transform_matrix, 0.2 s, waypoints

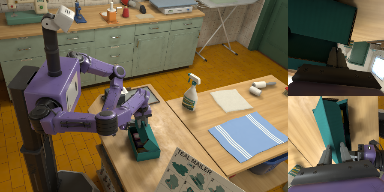R 508 37 1011, 11 4 -99, -94 -32 -12, 30. L 478 107 947, 88 34 -32, -37 93 -3, 6. Base. Camera 495 -1104 2111, 0 79 -62, 99 7 9
right matrix: 0.326 -0.939 0.108 0.508 -0.945 -0.323 0.042 0.037 -0.005 -0.116 -0.993 1.011; gripper: 0.030
left matrix: -0.289 -0.368 0.884 0.478 -0.150 0.929 0.338 0.107 -0.945 -0.034 -0.324 0.947; gripper: 0.006
base: 0.000 0.000 0.000

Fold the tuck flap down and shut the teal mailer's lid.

right matrix: 0.326 -0.938 0.116 0.510 -0.945 -0.324 0.038 0.037 0.001 -0.122 -0.993 1.006; gripper: 0.022
left matrix: -0.291 -0.368 0.883 0.478 -0.151 0.929 0.337 0.106 -0.945 -0.036 -0.326 0.948; gripper: 0.021
